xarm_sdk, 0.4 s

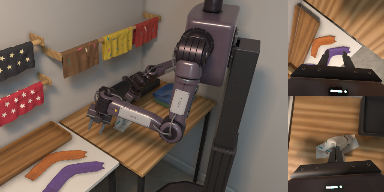R 465 -101 913, 41 -6 -91, -14 -99 0, 2. L 475 248 991, 30 7 -95, -93 -19 -31, 44. Base. Camera -69 1097 1822, 28 -79 -54, -93 -36 3
right.set_servo_cartesian([465.4, -100.6, 912.8, -180.0, -24.4, -8.0])
right.set_gripper_position(14)
left.set_servo_cartesian([474.9, 247.5, 991.4, -162.1, 0.1, -78.2])
left.set_gripper_position(340)
base.move(0.0, 0.0, 0.0)

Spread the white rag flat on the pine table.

right.set_servo_cartesian([470.0, -99.1, 879.1, -179.9, -24.4, -8.0])
right.set_gripper_position(0)
left.set_servo_cartesian([475.0, 247.7, 991.2, -162.1, 0.1, -78.2])
